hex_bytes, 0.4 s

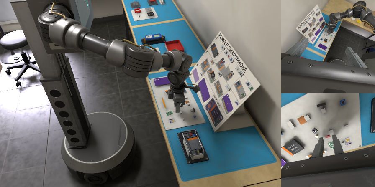R 113 928 857, 0 100 0, 6 0 -100, 26. L -48 355 1233, 37 66 -65, -89 6 -44, 110. Base. Camera 958, -5 69 72, 100 7 0

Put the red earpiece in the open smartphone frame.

8047F8894800800800C39800800800800800800000800800800
